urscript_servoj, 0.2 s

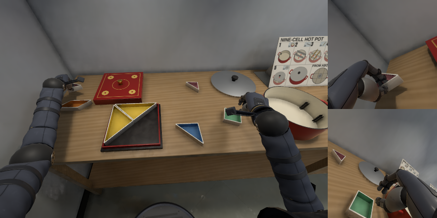R joints -3 33 10 136 2 -77 35, 486 -394 135, 43 -20 -88, 80 -37 47, 14, tips 15 32 125, 24 61 125, 6 61 126, -10 40 66, -21 39 60. L joints 51 23 -10 50 3 -41 22, 790 457 74, 38 15 -91, -84 -35 -41, 0, tips 15 -38 124, 24 -53 126, 7 -53 125, -10 -41 58, -21 -41 53. Torso joints 649. Base. Camera 129 -9 559, 67 -7 -74, -11 -99 0
servoj([-0.0561, 0.5757, 0.1820, 2.3653, 0.0385, -1.3444, 0.6096]) # right
rq_move(218) # right
set_thumb([0.015, 0.032, 0.125]) # right
set_index([0.024, 0.061, 0.125]) # right
set_middle([0.006, 0.061, 0.126]) # right
set_ring([-0.010, 0.040, 0.066]) # right
set_little([-0.021, 0.039, 0.060]) # right
servoj([0.8866, 0.4089, -0.1713, 0.8696, 0.0576, -0.7233, 0.3865]) # left
rq_move(255) # left
set_thumb([0.015, -0.038, 0.124]) # left
set_index([0.024, -0.053, 0.126]) # left
set_middle([0.007, -0.053, 0.125]) # left
set_ring([-0.010, -0.041, 0.058]) # left
set_little([-0.021, -0.041, 0.053]) # left
set_torso([0.649])
set_base([0.000, 0.000, 0.0000])

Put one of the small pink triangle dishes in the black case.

rq_move(217) # right
set_thumb([0.016, 0.032, 0.125]) # right
set_ring([-0.010, 0.040, 0.065]) # right
set_little([-0.021, 0.039, 0.059]) # right
servoj([0.8946, 0.4116, -0.1705, 0.8877, 0.0640, -0.7489, 0.3787]) # left
set_thumb([0.016, -0.048, 0.120]) # left
set_index([0.022, -0.048, 0.124]) # left
set_middle([0.006, -0.049, 0.123]) # left
set_ring([-0.011, -0.042, 0.057]) # left
set_little([-0.021, -0.041, 0.052]) # left
set_base([0.000, 0.000, -0.0004])
